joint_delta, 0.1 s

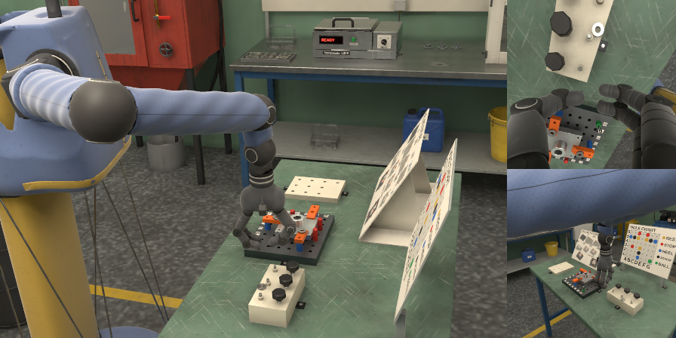R joints 107 52 -118 116 -73 3 -32, 665 -334 105, 0 -1 -100, -100 -7 1, 20, tips 0 -22 159, 15 20 160, -15 20 159. Torso joints 749. Base. Camera 871 -1678 945, -15 90 -42, 99 14 -6

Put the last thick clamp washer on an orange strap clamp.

R512540485483492502538499t500500500i500500500m500499500 B500500500
